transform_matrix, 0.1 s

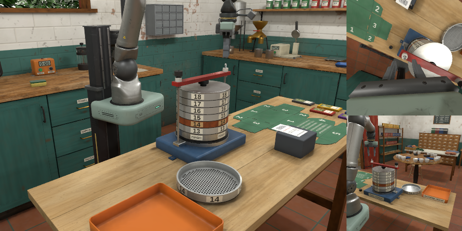R 513 74 362, 0 1 -100, 30 -95 -1, 42. Base. Camera 961 -1010 512, -51 79 -34, 84 54 0
matrix: 0.955 0.297 -0.002 0.513 0.297 -0.955 0.005 0.074 0.000 -0.005 -1.000 0.362; gripper: 0.042
base: 0.000 0.000 0.000

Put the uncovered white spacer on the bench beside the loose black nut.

matrix: 0.961 0.278 0.002 0.514 0.278 -0.961 0.000 0.073 0.002 0.001 -1.000 0.325
